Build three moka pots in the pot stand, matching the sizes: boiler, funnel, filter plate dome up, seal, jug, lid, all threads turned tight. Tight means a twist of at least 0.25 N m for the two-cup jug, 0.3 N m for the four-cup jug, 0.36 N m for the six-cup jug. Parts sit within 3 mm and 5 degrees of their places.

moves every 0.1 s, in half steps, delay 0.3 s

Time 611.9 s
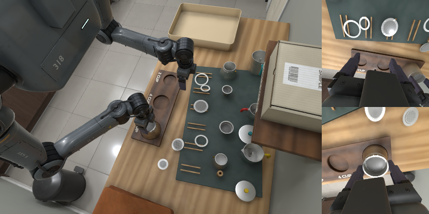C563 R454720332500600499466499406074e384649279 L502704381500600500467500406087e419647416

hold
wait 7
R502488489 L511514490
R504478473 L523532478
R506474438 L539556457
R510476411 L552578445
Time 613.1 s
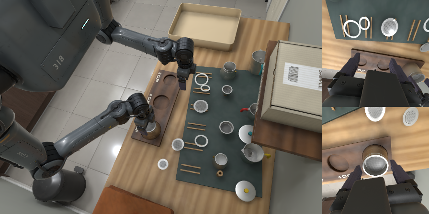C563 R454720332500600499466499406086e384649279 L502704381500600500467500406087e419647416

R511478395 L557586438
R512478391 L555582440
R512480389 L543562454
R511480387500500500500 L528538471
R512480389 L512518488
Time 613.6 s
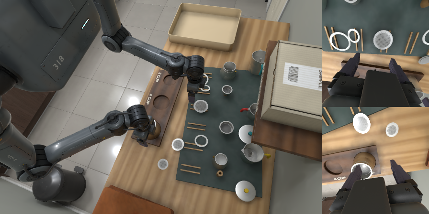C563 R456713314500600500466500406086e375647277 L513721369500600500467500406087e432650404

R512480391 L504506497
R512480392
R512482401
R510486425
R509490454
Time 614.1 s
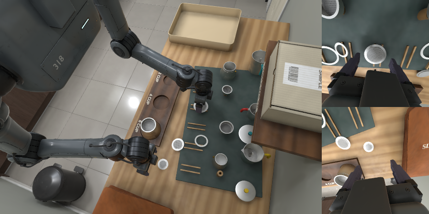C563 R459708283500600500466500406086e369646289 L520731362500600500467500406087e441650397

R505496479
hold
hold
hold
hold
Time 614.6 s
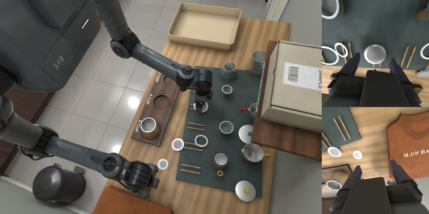C563 R461704265500600500466500406086e375648295 L520731362500600500467500406087e440650397

L500510502502502502500
L500520502503502504500
L502524500501500504500
L500524498
L498524500
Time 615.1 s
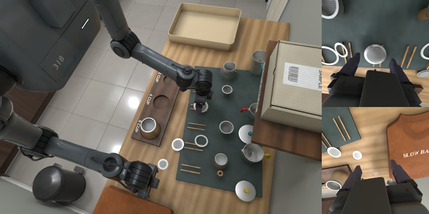C563 R461704265500600500466500406086e375648294 L519732362500600501466501406087e441650397

L500520500500500500485
L502512500
hold
L498500502
hold
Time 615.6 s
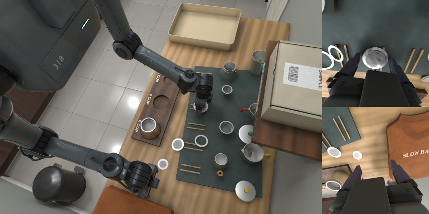C563 R461704266500600500466500406086e375648294 L519738362498600501466500406087e443650394

L500500500500500500496
hold
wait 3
L496480499
L485460492
L454448479
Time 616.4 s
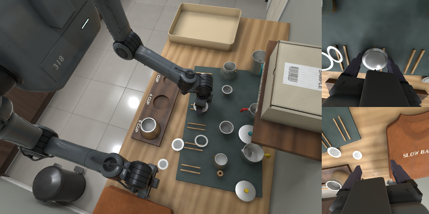C563 R461704265500600500466500406086e375648294 L519738362498600501466500406074e444650394

L423442464500500500500
L403450453
L394462449
L390468445
L390472445
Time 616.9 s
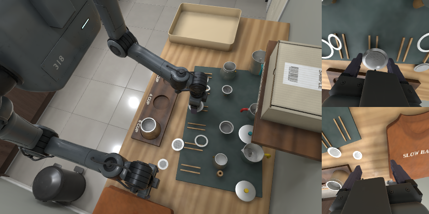C563 R461704265500600500466500406086e375648294 L510727358499600501466500406074e435651400

L390474445
L390474445
L392476447
L400480450
L427494464
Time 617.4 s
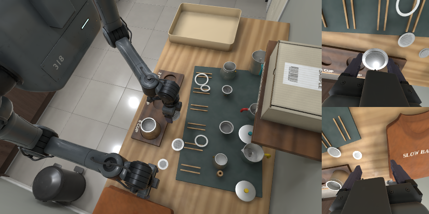C563 R461704265500600500466500406086e375648294 L480718343499600501466501406074e430650413

L456508477
L480508489
L493502495
hold
hold
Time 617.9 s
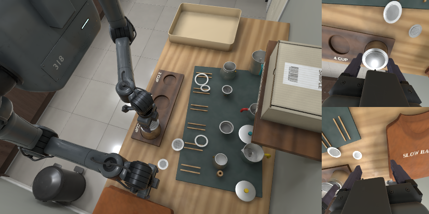C563 R461704265500600500466500406086e375648294 L457715332499600501466501406074e435650414

hold
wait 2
L490506504
L483510507
L485512507
L494512503
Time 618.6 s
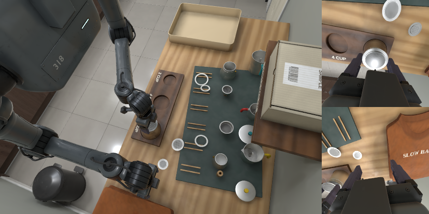C563 R461704265500600500466500406086e375648294 L456716331498600501466500406074e434650414

L500510500
L500508500
L502506500
hold
L500500500
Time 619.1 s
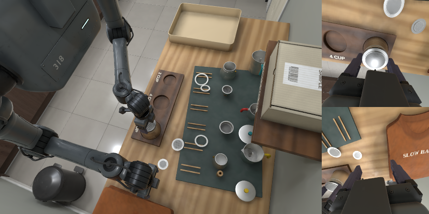C563 R461704265500600500466500406086e375648294 L454719332498600501466500406074e432650414

hold
L500500500500500500512
hold
hold
hold
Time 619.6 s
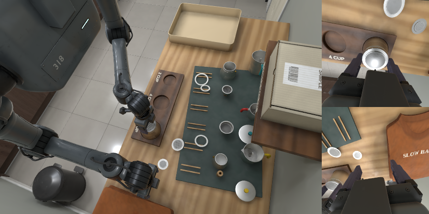C563 R461704265500600500466500406086e375648294 L454720332498600501466500406074e432650414

hold
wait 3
L505482505
L515468516500504500503
L544470543502512500500
L566482570502518498500
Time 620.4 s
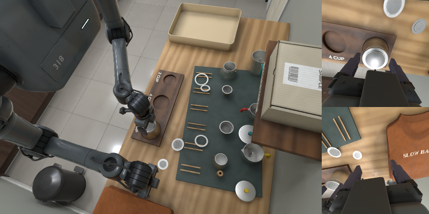C563 R461704265500600500466500406086e375648294 L454719333498600501466500406086e433650415

L581500584502520498500
L586514587502522498500
L585522585501522496500
L586526587501522496500
L588528589503522495500
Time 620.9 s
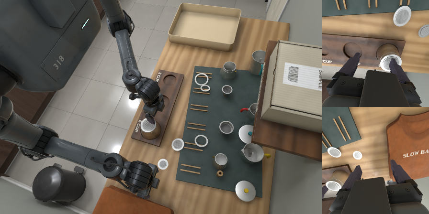C563 R461704266500600500466500406086e375648295 L468714346500600502455501411089e431648424

L586528587503522495500
L586528587503524495500e489506457
L586526587504524497500e505508455
L587526587503522495500e522510464
L587526587503522495500e538512475
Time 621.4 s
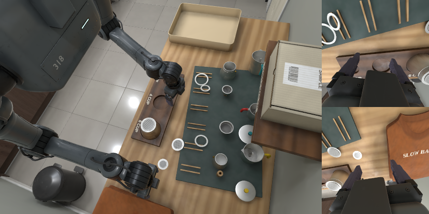C563 R461704266500600500466500406086e375648294 L493722373503600503435505424089e418647418

L583526583504520497500
L580522578504520497500
L561516559502516498500
L537510538502510498500
L515506518
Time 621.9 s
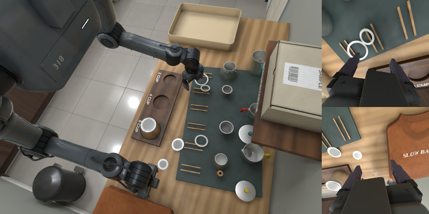C563 R461704266500600500466500406086e375648294 L514728395506600505422508438089e426649411

hold
hold
hold
L500500500
hold
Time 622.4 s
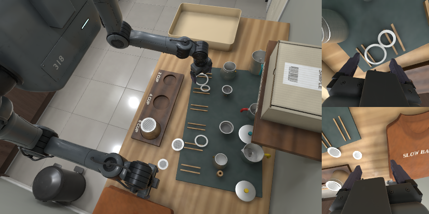C563 R461704265500600500466500406086e375648294 L524731404508600506417510445089e433650411

hold
L500512500
L500522500
L502526502
L502524502500502498500
L502522502
L500520502500500500484
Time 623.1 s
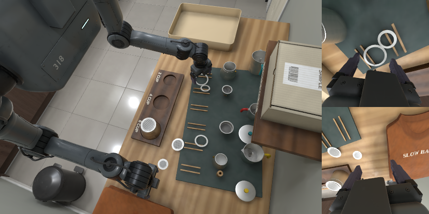C563 R461704265500600500466500406086e375648294 L524734404508600506417510445089e434650411

L502510500
L502502500
hold
hold
hold
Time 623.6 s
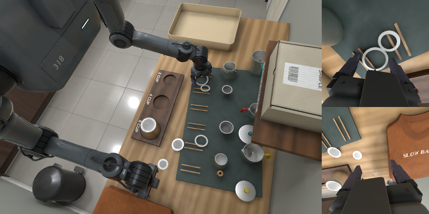C563 R461704265500600500466500406086e375648294 L525739404509599505417510445089e436650411

L500500500500500500497
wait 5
L500482500
L497462496
L485436484
L470420466498500500500
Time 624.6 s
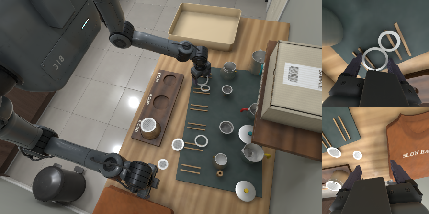C563 R461704265500600500466500406086e375648294 L524739404509599505417510445075e436650411

L446430444496500501500
L429450425496500501500
L421470416496500503500
L421482414494500503500
L418490412494500501500
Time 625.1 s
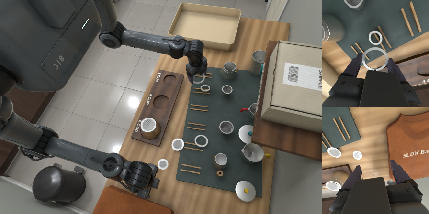C563 R461704265500600500466500406086e375648294 L516721395509600504417509445075e426649411

L416494411494500501500
L418496412494500501500
L420496410494500501500
L418496410494502501500
L418496410494502503500
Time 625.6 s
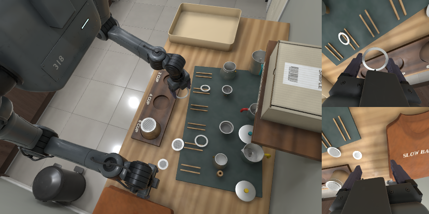C563 R461704266500600500466500406086e375648294 L493717371508600499417506445075e416646421

L418496410494500503500
L418494410494500501500
L419496414494500501500
L426496421494500503500
L443496439
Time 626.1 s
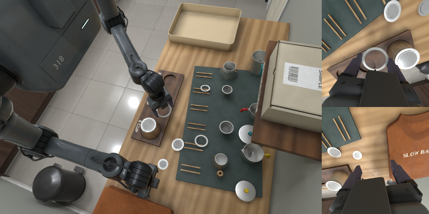C563 R461704265500600500466500406086e375648294 L471716346507600495417503445075e425646428

L463498462496502501500
L483498481
hold
hold
hold
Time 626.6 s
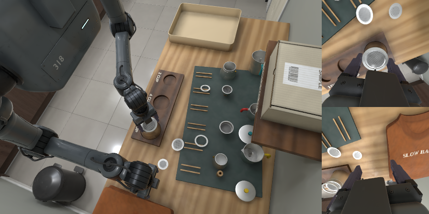C563 R461704265500600500466500406086e375648294 L455715330507599491417500445075e436649422

hold
hold
hold
L495506509
L491512518500500502500e481498507
L492516515e480498503
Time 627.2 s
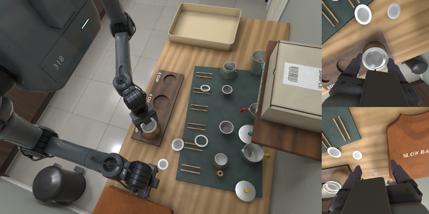C563 R461704265500600500466500406086e375648294 L455715330506599490416500445075e435649422

L495514505e488498498
L500510500e495498495
L502508500e495500497
Le497500496
L500502500
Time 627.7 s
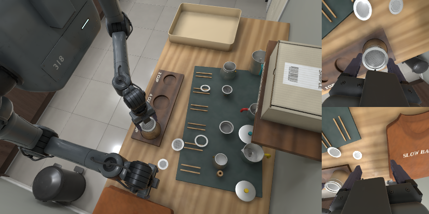C563 R461704265500600500466500406086e375648294 L454718333505599491416499445075e432648423

hold
hold
L500500500500500500512
hold
hold
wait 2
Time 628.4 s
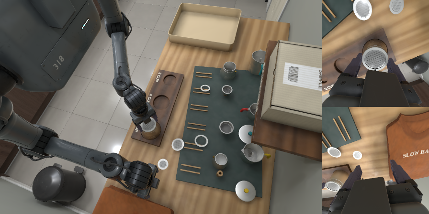C563 R461704265500600500466500406086e375648294 L454719333505599491416499445075e430648422

hold
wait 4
L505484505500498500500
L514470514502494500500
L539464538502484502500
L563466562503476504500
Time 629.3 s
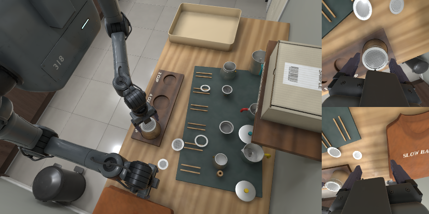C563 R461704265500600500466500406086e375648294 L454719333505599491417499445087e431648423

L574474577503472506500
L581480582503470506500
L581484582503468504500
L583486583505468503500
L585486583505468503500
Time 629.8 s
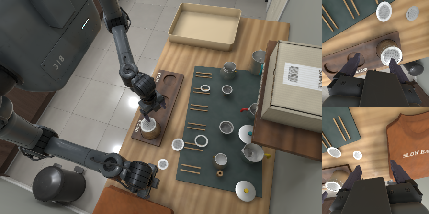C563 R461704266500600500466500406086e375648294 L466710345504600493427498432087e427646428

L585486581505468503500
L580486578505468503500
L575488573504472501500
L556492556504480501500
L534494535504486501500
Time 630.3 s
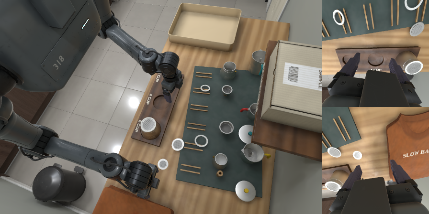C563 R461704265500600500466500406086e375648294 L489706368501600497451498413087e417646422

L517496515
hold
hold
hold
hold
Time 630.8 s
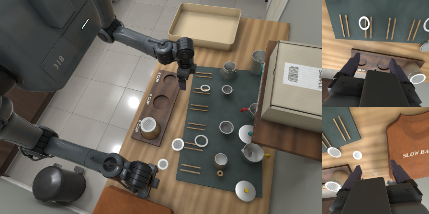C563 R461704266500600500466500406086e375648294 L502704381500600500466500406087e422648418

B503507500
B508520500
B513535500
B516546500
B519552500
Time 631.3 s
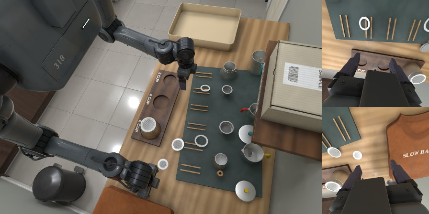C563 R462704266500600499466499406086e376648295 L503704382500600500466500406087e422648419

B520554500
B519552500
B516545499
B513535499
B509523500
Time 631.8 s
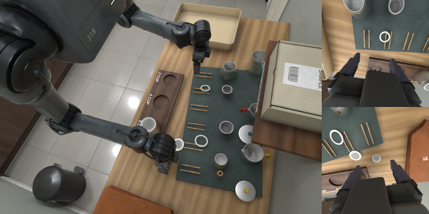C563 R483704291500600500466500406086e397648320 L524704407500600500466500406087e443648444

hold
hold
hold
hold
hold
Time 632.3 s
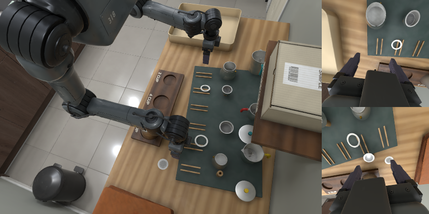C563 R490704300500600500466500406086e404648329 L531704416500600500466500406087e451648453

hold
hold
L516506497500500500495
L536514496
L565522491
